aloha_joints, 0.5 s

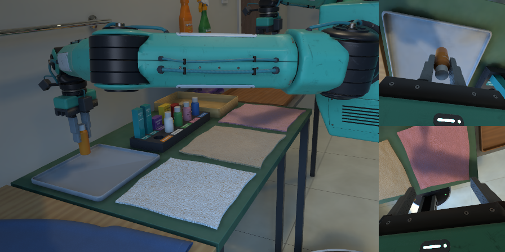R joints 114 60 -92 126 -69 98 -113, 431 -255 989, 0 0 -100, 0 -100 0, 110. L joints 98 45 -104 72 98 -84 32, 709 370 841, 0 -1 -100, 10 -100 1, 28. Torso joints 493. Base. Camera -68 942 1173, 55 -77 -33, -82 -57 -6
[1.707, 0.780, -1.811, 1.260, 1.713, -1.458, 0.560, 0.25, 1.992, 1.046, -1.610, 2.202, -1.208, 1.706, -1.965, 1.00, 0.493, 0.000, 0.000, 0.000]

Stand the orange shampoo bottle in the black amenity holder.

[1.830, 0.767, -1.789, 1.266, 1.757, -1.592, 0.581, 0.22, 1.993, 1.045, -1.609, 2.201, -1.207, 1.707, -1.965, 1.00, 0.493, 0.000, 0.000, 0.000]
